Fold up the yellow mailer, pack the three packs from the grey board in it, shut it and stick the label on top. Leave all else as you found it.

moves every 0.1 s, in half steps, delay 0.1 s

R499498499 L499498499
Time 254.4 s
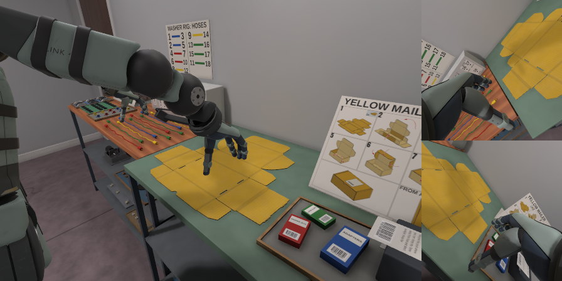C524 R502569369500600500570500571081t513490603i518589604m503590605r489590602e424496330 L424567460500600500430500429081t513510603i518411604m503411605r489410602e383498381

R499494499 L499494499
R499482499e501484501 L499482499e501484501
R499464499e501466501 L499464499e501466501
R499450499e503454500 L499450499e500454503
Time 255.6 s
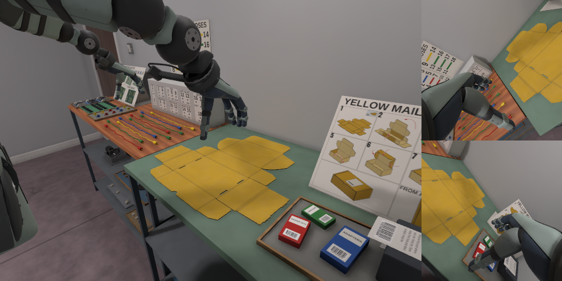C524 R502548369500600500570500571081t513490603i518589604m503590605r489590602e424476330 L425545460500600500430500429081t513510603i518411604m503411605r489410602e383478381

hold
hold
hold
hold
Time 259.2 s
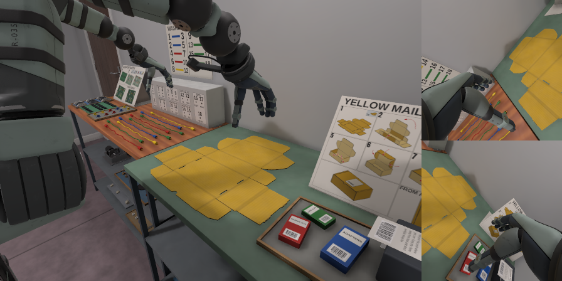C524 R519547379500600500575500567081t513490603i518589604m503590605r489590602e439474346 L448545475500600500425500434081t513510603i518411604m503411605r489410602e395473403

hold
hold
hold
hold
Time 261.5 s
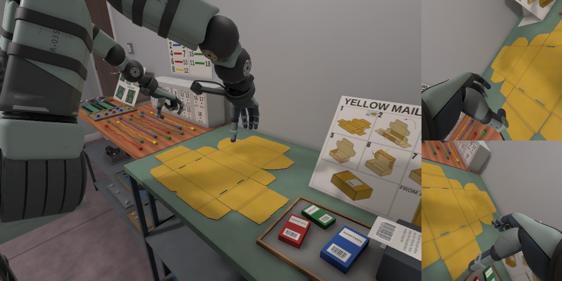C524 R514562394495600500542502591081t513490603i518589604m503590605r489590602e454477349 L460570455504600502414504449032t513491594i513430595m505463562r491466555e398475407

R485552547501462505500 L521580426500518496500t500498497i500500499m500501500e538526535
R485552547501462505500 L520578428500518496500t501489496i501510497m500500499r500500499e538530545
R484552549502462504500 L515576422502518497500t500503499i500499498m500499500r500499500e546536533
R483552548502462504500 L508572418502516497500t500501499i500500499e548538525
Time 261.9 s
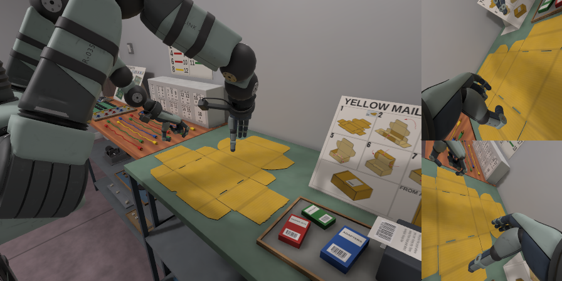C524 R511573404491600499516502599081t513490603i518589604m503590605r489590602e466483354 L464587440507600502408507462021t513484592i514437593m505464562r491466555e405480414

R482552545502462504500 L502572412502514497500i499496499m500500501r500500501e551544520
R484552546501462505500 L497570412500514496500t500503498i500497499e552552527
R484552549501462505500 L494568429500514496500e551558536
R483554551502462504500 L496566453501512498500e547562534
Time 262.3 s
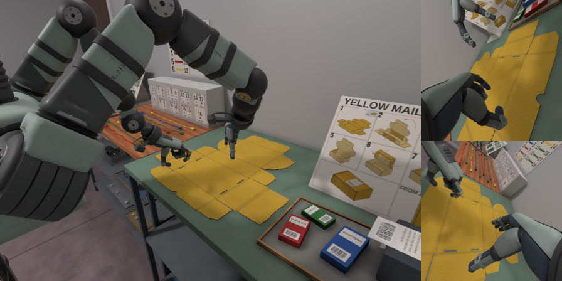C524 R508586415487599497485501599081t513490603i518589604m503590605r489590602e479497361 L465604421510600502404510473029t513489591i513432591m505463562r491466555e418491420

R480556556502462504500 L497562477501508498500t500501500e539562536
R478556559502462504500 L496556491e529560541
R478556559501462505500 L496536500e516542535
R481556554501462505500 Le506518518
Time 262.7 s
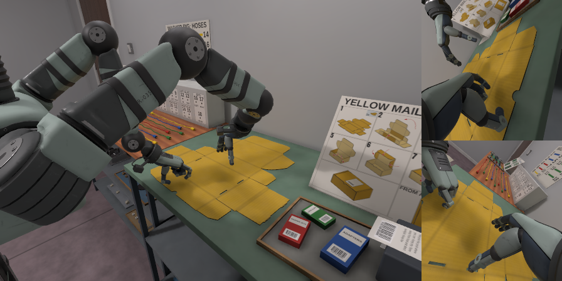C524 R504596426486599495461499592081t513490603i518589604m503590605r489590602e485510366 L465615418510599502403510477030t513490591i513431591m505463562r491466555e424501426

R486556538502466504500
R490556520502472501500 L498498496
R496554507502482501500
R497552501
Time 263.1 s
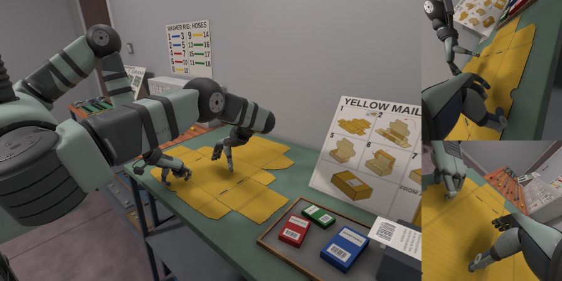C524 R502608433484598492441497581081t513490603i518589604m503590605r489590602e493532369 L465615418510599502403511476030t513490591i513431591m505463562r491466555e424503427

R497534498
R497512498
R497500498
hold
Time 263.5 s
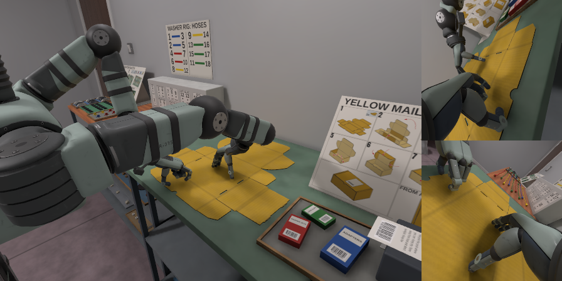C524 R502614434484598492440496580081t513490603i518589604m503590605r489590602e494541368 L465615418510599502403510477030t513490591i513431591m505463562r491466555e424503427

hold
hold
R495496497
R493496496
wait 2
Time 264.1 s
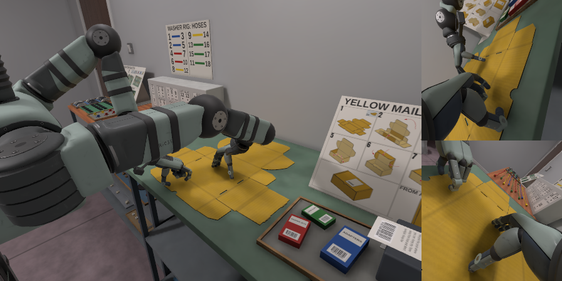C524 R502614433484598492440496580081t513490603i518589604m503590605r489590602e494541368 L465615418510599502403510476030t513490591i513431591m505463562r491466555e424503427

R497498498
hold
R497500498
R495506497
R495510497
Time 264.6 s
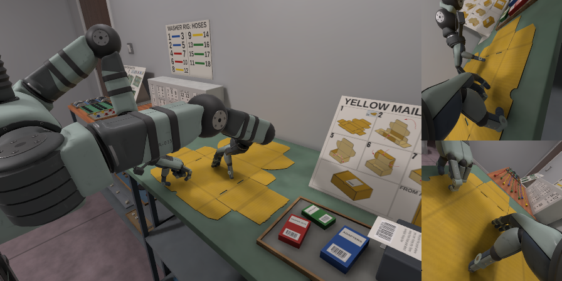C524 R502615433484598492440496580081t513490603i518589604m503590605r489590602e494541368 L465615418510599502403510476030t513490591i513431591m505463562r491466555e424503427

R497512498
R498516496
R498520496
R493526496
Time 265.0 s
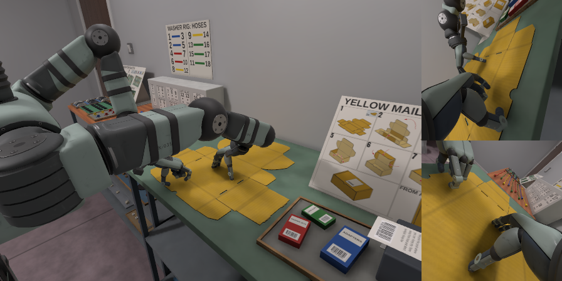C524 R502616434484599494440495580081t513489603i518589604m505590604r489590602e494543368 L465615418510599502403511477030t513490591i513431591m505463562r491466555e424503427

R490530494m498500501
R489534491
R487536487m498501502
R488538486t500502501
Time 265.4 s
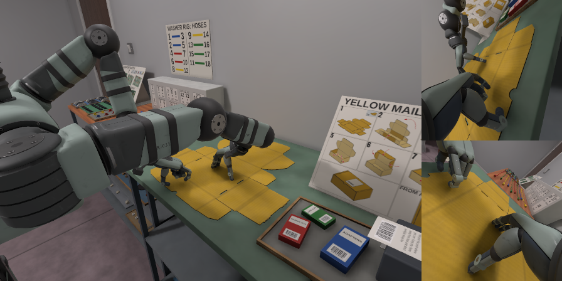C524 R501616434485599496440494580081t511488602i518589604m503589604r489590602e494542368 L465615418510599502403511477030t513490591i513431591m505463562r491466555e425503427

Rt501503501
Rt502503501m500502503
Rt503503501
hold
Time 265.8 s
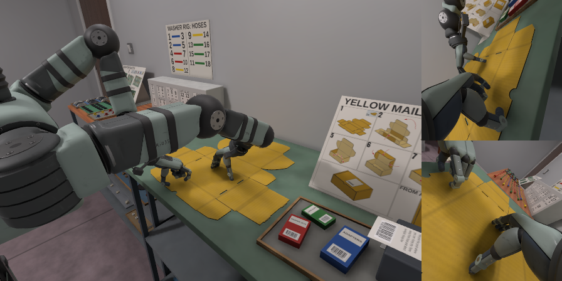C524 R501616433485599497440493580081t511489603i518589604m502590604r489590602e494541368 L465615418510599502403511477030t513490591i513431591m505463562r491466555e425503428

Rt503503502 L501502503
R489540491t504503501m501501502 L501506503
Rm501501502 L499510502
L499512502
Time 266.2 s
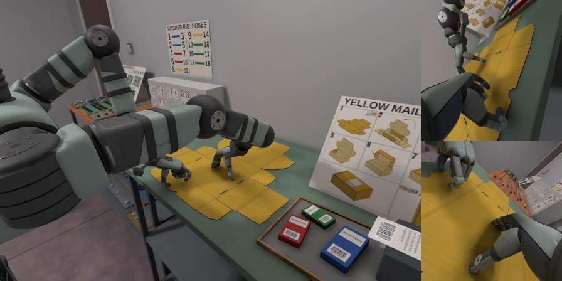C524 R501616433485599497440493580081t512488602i518589604m503589605r489590602e494541368 L465616418510599502403511477030t513490591i513431591m505463562r491466555e425504428

L501512503
Rt504505502 L501512503
R487542490 L501500503
hold
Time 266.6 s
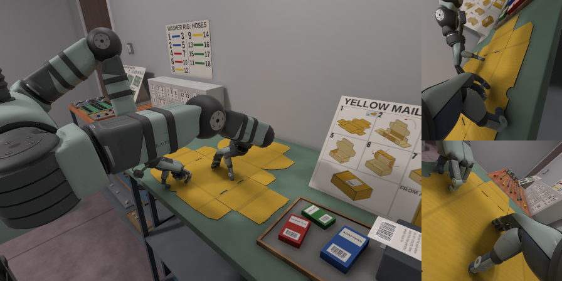C524 R501616433485599497440493580081t511488603i518589604m503589605r489590602e494541368 L465617418510599503403510476030t513490591i513431591m505463562r491466555e426505428

Rt505506502m501502502 L501502503
hold
hold
hold
Rt505506502 L492500498
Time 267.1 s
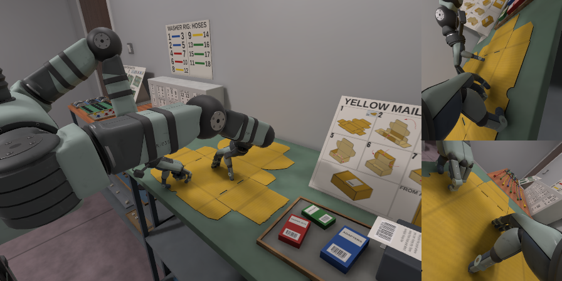C524 R502616433485599497440493580081t512488603i518589604m504590606r489590602e494541368 L465617418510599503403511476030t513490591i513431591m505463562r491466555e426505428

L486498492
Rt505507502m500502501 L484500488e502502497
L486504489e501508505
L491506495e501512514
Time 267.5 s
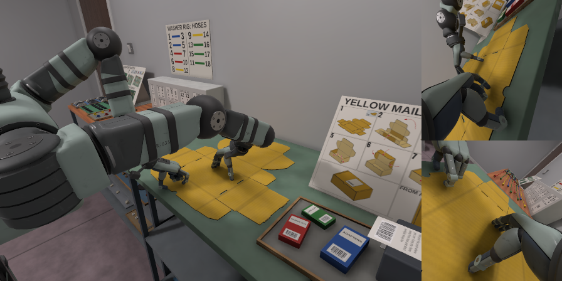C524 R502616433485599497440494580081t512489603i518589604m504590605r489590602e494541368 L462618415510599502403510477030t513490591i513431591m505463562r491466555e426506428

L499506502e497510520
L506504509e496508518
Rt505507502 L511504513
L512502514
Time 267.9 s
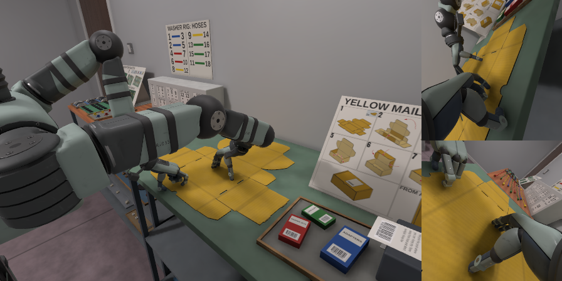C524 R502616433485599497440494580081t512489603i518589604m503590605r489590602e494541368 L463618416510599502403511477030t513490591i513431591m505463562r491466555e425507431

Rt506508502 L508502510
L506502509
L508502510t499499500
Rt506509502
